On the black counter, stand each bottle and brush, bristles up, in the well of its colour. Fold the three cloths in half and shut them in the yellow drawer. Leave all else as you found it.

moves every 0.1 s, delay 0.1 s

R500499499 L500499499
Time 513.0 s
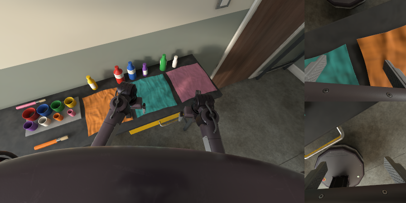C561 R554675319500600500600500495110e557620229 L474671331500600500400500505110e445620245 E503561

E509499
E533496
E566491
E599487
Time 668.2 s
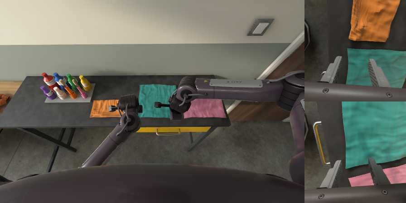C557 R528660338500595531500469595050e594564301 L477660338499595531500469595051e435620246 E500557

B500490500
hold
hold
hold
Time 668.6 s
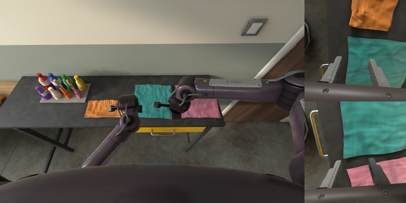C557 R527660338500595531500469595050e593564301 L477660338499595531500469595051e435620246 E500557

hold
hold
hold
hold
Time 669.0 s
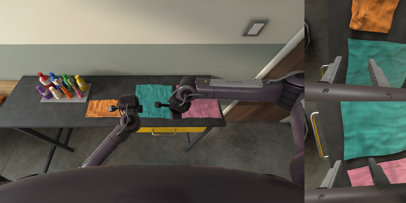C557 R528660338500595531500469595050e595564301 L478660338500595531500469595051e437620246 E500557

hold
R499499500 L499500500
R499502508497500500500 L499502508497500500500
R500505518494501500500 L499505519494501500500
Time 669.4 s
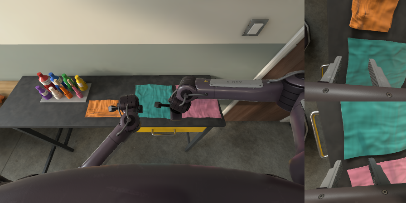C557 R528660338500595531500469595050e595564301 L478660338500595531500469595051e437620247 E500557

R500509529491502500500 L499508531492501500500
R500512537488502500497 L499510539489501500497
R499512539487502500500 L499510542488502500500
R499511537488502500500e454501516 L499510540488502500500
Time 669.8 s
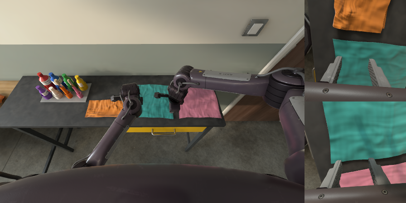C557 R528664351500598518502482598050e587565305 L478664351500598518501482598051e448618259 E500557

R500511531490502500500e451501513 L499511534490501500500
R500510525492501500500 L499512528492501500500
R500511514 L499512517495501500500
R500509505 L500510507
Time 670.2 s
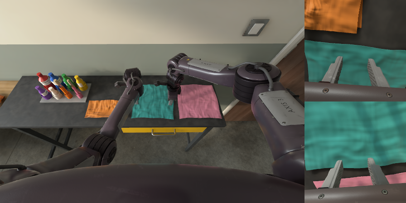C557 R528670364500600501504499600047e567566309 L478669366500600501503499600048e458608278 E500557

R502509500 L500510500
R502510498 L500510498501500500500
R501509498 L499508498
R500505499 L499506500
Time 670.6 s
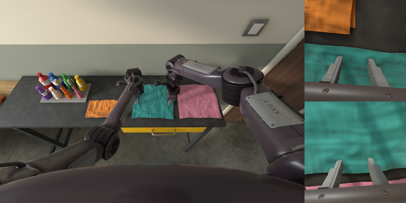C557 R528674366500600500504500600047e561569309 L478674368500600500504500600048e460606281 E500557

R500502499
R500500498
hold
R500500498 L499500498
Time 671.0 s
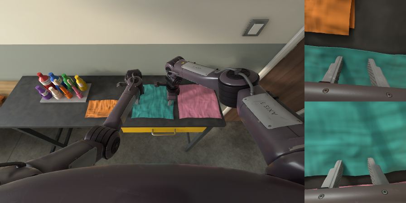C557 R528676367500600500504500600047e560570309 L478676369500600500504500600048e461605282 E500557

R500500498500501500496 L499500498500500500496
hold
hold
hold
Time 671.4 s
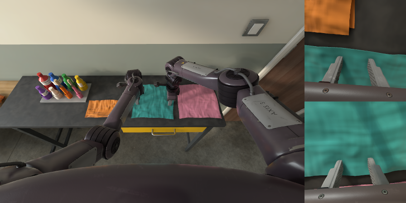C557 R528676367500600500504500600047e560571309 L478676368500600500504500600047e461605282 E500557

hold
R500500498500500500497 L499500499500500500497
hold
hold
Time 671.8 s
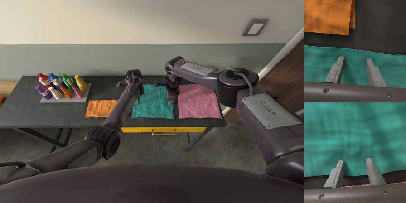C557 R528676367500600500504500600041e560571309 L478676369500600500504500600041e461605282 E500557

R500500498500500500497 L499500499500500500497
hold
R500500498500500500497 L499500499500500500497
hold
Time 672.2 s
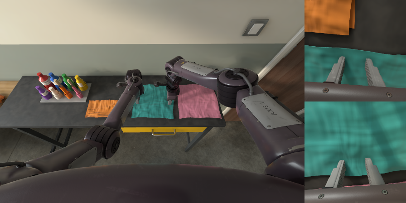C557 R528676367500600500504500600038e559571309 L478676369500600500504500600038e461605282 E500557

L499500498
R500500498500500500497 L499500498500500500497
hold
hold
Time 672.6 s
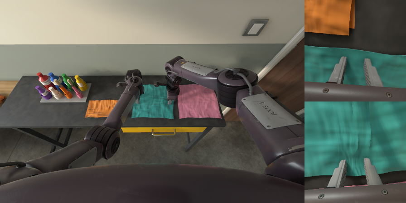C557 R528676367500600500504500600033e559571309 L478676368500600500504500600033e461605282 E500557

R500500497500500500495 L499500499500500500495
hold
R500500497500500500497 L499500498500500500497
hold
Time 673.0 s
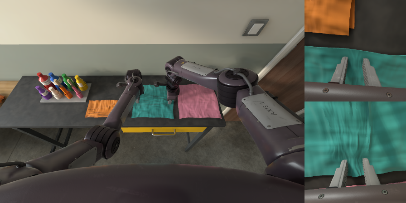C557 R528676367500600500504500600025e559571309 L478676369500600500504500600025e461605282 E500557

hold
R500500498500500500497 L499500499500500500497
hold
R500500497500500500497
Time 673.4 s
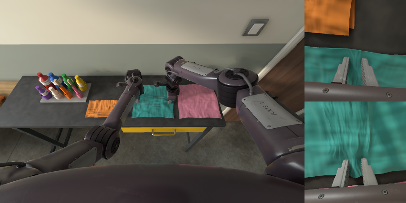C557 R528676367500600500504500600023e559571309 L478676369500600500505500600023e461605282 E500557

R500500497500500500490
hold
R500500498500500500509
R500500498500500500504 L499500498500500500495
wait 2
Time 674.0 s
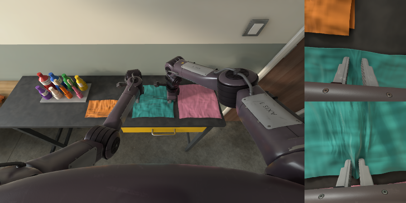C557 R528676367500600500504500600013e559571309 L478676368500600500505500600023e461605282 E500557

hold
L499500499500500500497
hold
R500500498500500500495 L499500499501499500497
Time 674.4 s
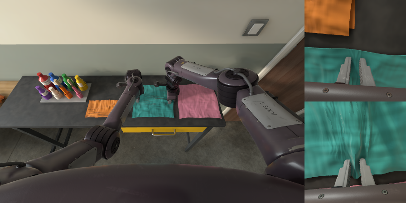C557 R528676367500600500504500600017e559571309 L478676368500600500505500600015e460605282 E500557

hold
L500500499500500500497
L500501499500500500494
L500500499500500500503
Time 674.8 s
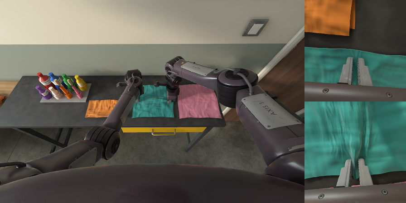C557 R528676367500600500504500600012e559571309 L478676369500600500504500600004e461605282 E500557

hold
hold
R500500498500500500494 L499500499500500500495
R500500498500500500494
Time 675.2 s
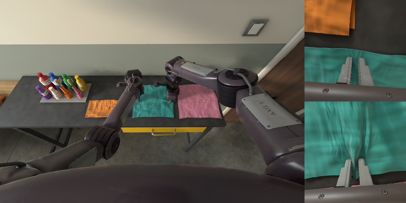C557 R528676367501600500504500600012e559571309 L478676369500600500504500600012e461605282 E500557

R500501498500500500494
hold
R500501497500500500495
hold
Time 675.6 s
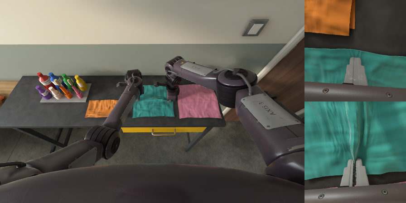C557 R528676367501600500504500600003e559571309 L478676369500600500504500600000e461605282 E500557

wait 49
L500501498
hold
hold
L499497499
L500494498500500499520
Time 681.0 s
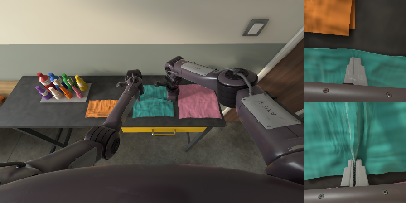C557 R528676367501600500504500600002e559571309 L478676369500600500504500600000e461605282 E500557

L500493498
L500494498500500500540
L500496498
hold
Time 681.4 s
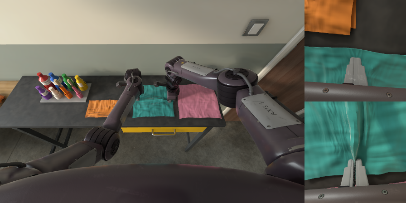C557 R528676367501600500504500600002e559571309 L478674368500600500504500600000e460606281 E500557

hold
L500499499
hold
hold
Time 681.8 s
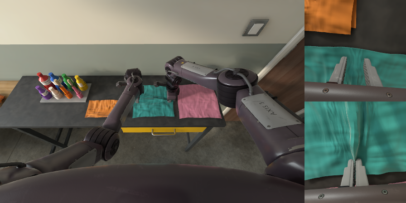C557 R528676367501600500504500600002e559571309 L478674368500600500504500600039e460606281 E500557

hold
L500499499500500500514
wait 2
L499498499
hold
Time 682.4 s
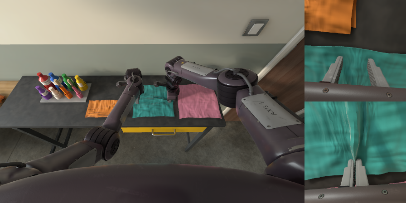C557 R528676367501600500504500600002e559571309 L478674368500600500504500600053e460606281 E500557

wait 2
L500500499
L500501499
L500502499
L499504498
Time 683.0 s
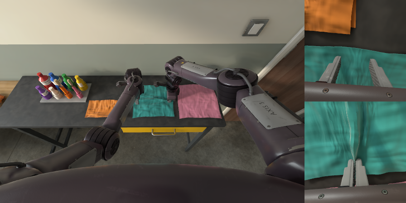C557 R528676367501600500504500600002e559571309 L478674368500600500504500600054e460606281 E500557

L499505498
L500505498
L500503499
L500502499
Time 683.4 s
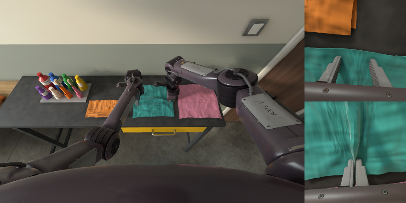C557 R528676367501600500504500600002e559571309 L478676368500600500504500600054e460606281 E500557

hold
hold
L500502499500500500495
hold
hold
